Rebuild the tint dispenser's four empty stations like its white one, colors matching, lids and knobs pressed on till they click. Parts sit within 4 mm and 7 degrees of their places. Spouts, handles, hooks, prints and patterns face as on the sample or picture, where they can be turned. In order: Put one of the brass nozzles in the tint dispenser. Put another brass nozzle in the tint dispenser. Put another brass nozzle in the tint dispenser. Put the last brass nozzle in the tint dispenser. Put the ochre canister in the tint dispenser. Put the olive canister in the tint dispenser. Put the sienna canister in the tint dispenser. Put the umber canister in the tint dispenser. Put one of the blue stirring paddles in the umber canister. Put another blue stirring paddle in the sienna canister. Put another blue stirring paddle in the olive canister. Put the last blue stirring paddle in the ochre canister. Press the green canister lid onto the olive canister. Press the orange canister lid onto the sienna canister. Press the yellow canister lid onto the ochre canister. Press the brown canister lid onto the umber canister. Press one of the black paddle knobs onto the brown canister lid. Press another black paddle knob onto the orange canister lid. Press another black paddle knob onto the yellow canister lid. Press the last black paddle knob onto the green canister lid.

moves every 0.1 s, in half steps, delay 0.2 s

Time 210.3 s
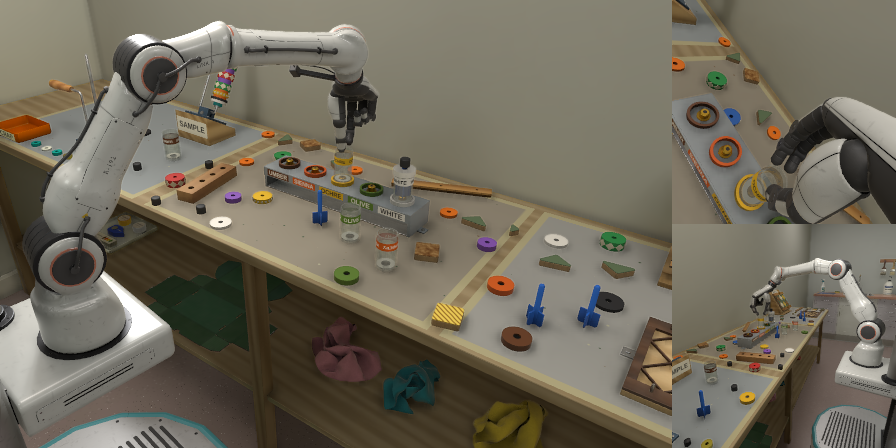C530 R504634585500600500517500599027t521544676i534591678m509592677r486557593l470555584e419566492

Rt498488504i501506502m500505503r500500503l500500502
Rr500500501l500500502
Rl500500502
R499500498
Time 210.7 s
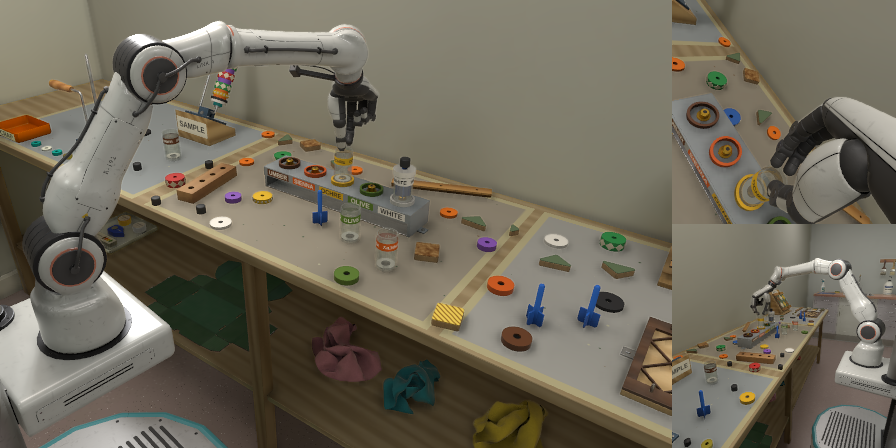C530 R504634585500600500517500599018t522549674i533587677m509588677r486557592l470556583e419566492

R502504499
R503510497
R500512497
R499514498
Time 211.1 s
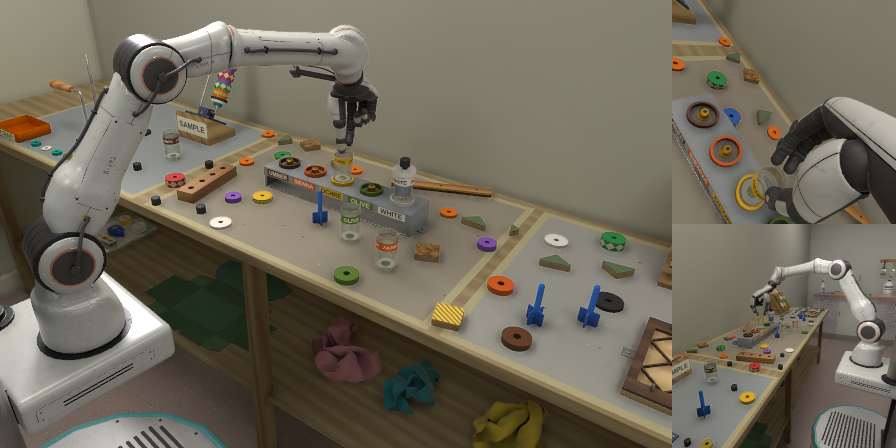C530 R504635585500600500517500599028t521542677i534591678m509591678r486557593l470556585e419566492

R499518498
R497524497m500502501
hold
Rt501500500m500503502
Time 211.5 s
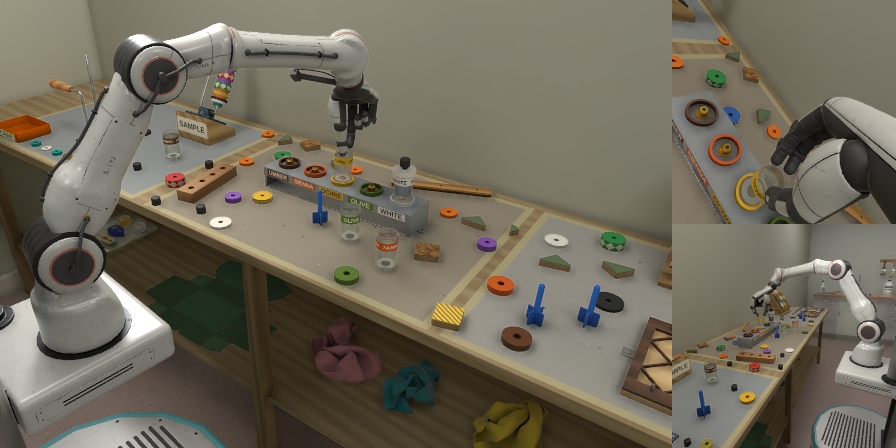C530 R504636586501600501517499599028t521542677i534591678m509590677r486557593l470556585e419566492

R497522497
Rm501503503
Rm501504503
R496524495t501500500
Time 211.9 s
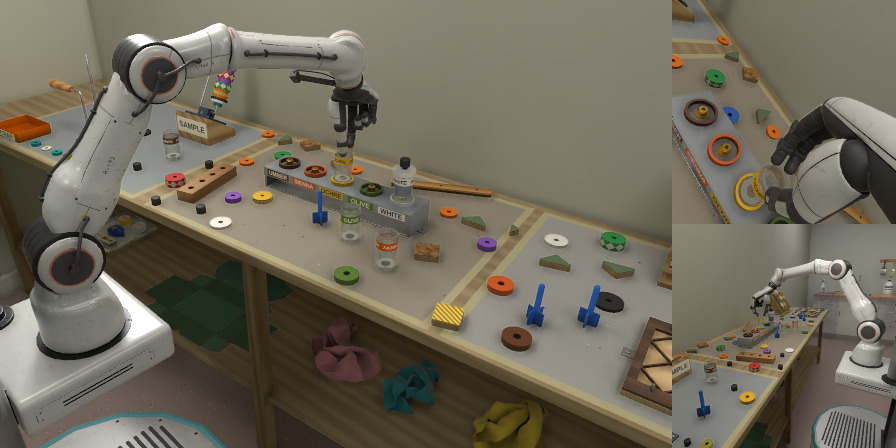C530 R504637586502600502517498599028t521541677i534591678m508590676r486557593l470556585e419566492

R493526495m501504503
Ri500500501
R492528493m501504504
hold
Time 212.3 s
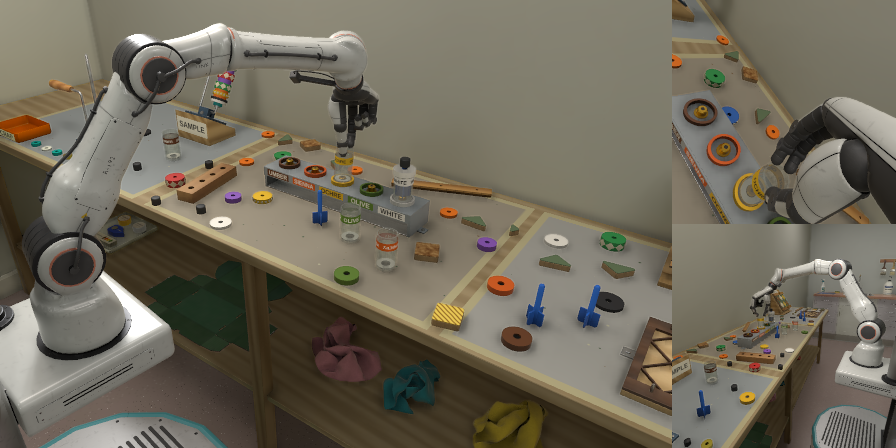C530 R505637586502600502517497599029t521541677i534592678m509591677r486557593l470556585e419566492

R495528494495500504500
Ri499498499m500502503
Rm500502503
hold
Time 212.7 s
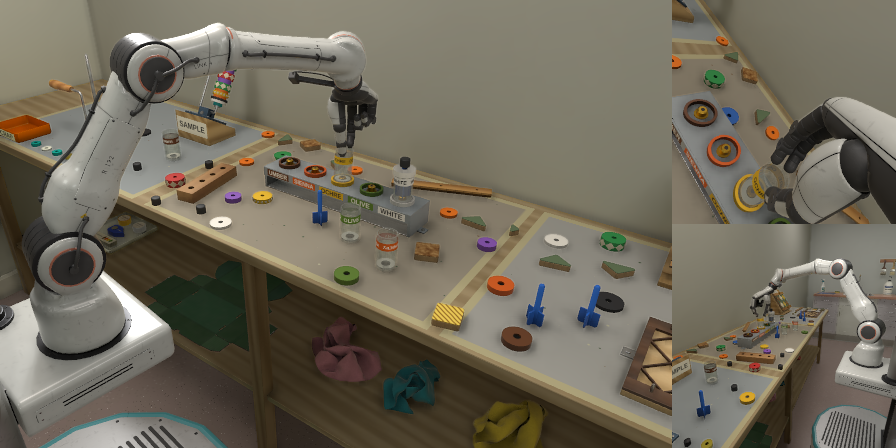C530 R504637586503600503517497598031t522541677i534593679m509593678r486557593l470556585e418565492

R495522494
R495514494i500498499
R495508494i500497499m501501503
R493502495
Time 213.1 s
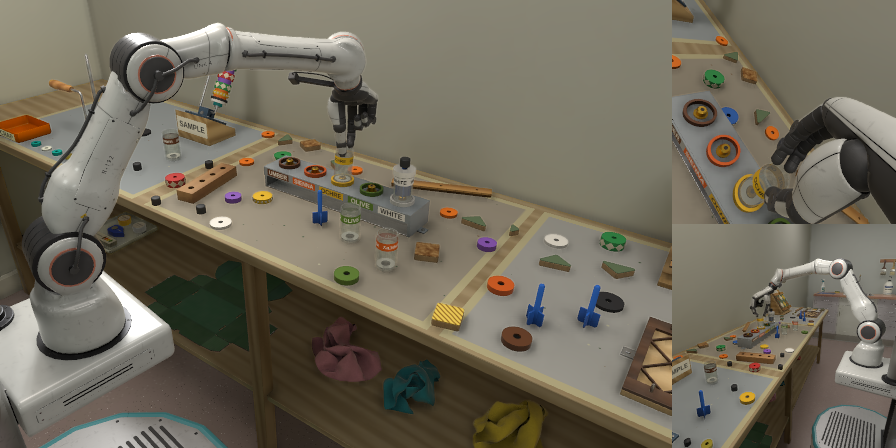C530 R504637586503600503517497598031t522541677i533593678m509593678r486557593l470556585e418565492

R493498495m501500502
R495494497i500500501m500499500
R497488497i500501501
R499484498m500498498
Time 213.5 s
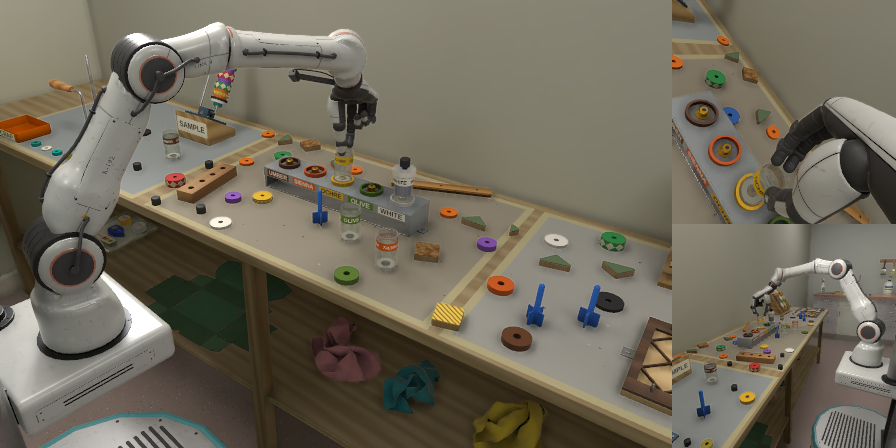C530 R504636585502600502517498598030t522541677i533590677m509594680r486557593l470556585e418565492

Rm500499498
hold
R499498498
hold
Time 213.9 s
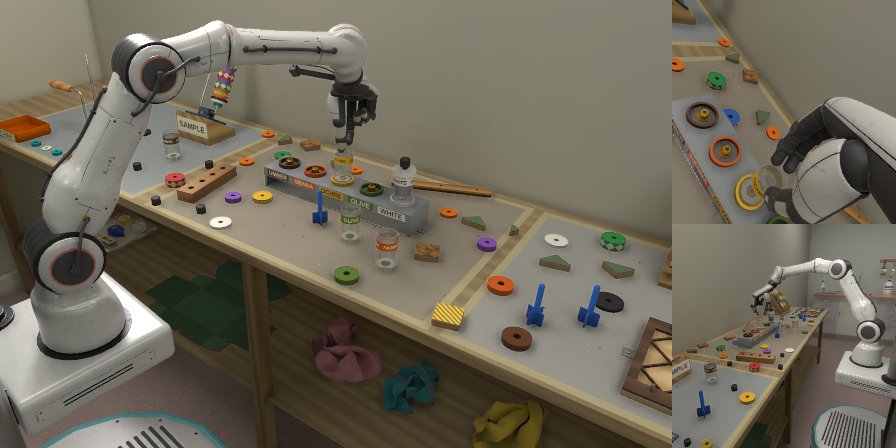C530 R504634585501600501517499599029t522541677i533591678m509592679r486557593l470556585e418566492

hold
hold
R501504502
R505510506
R503512507
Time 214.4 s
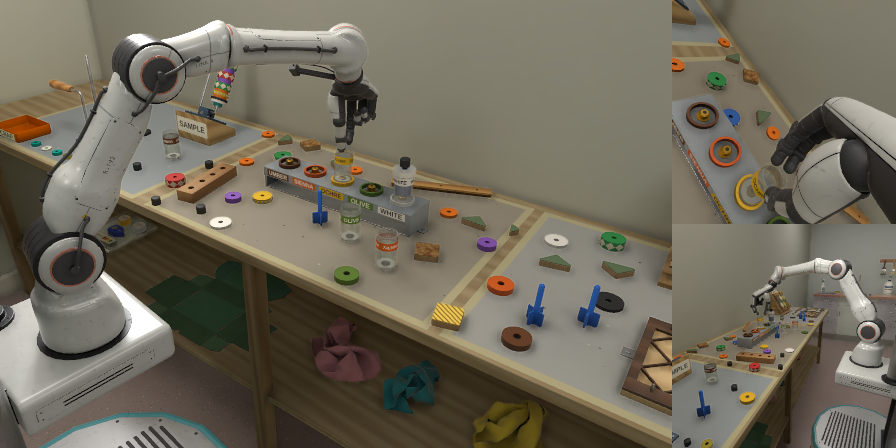C530 R504633585501600501517499599029t522541677i533591678m509592678r486557593l470556585e418566492

R501510504
R500510500
R500512497
R497512497
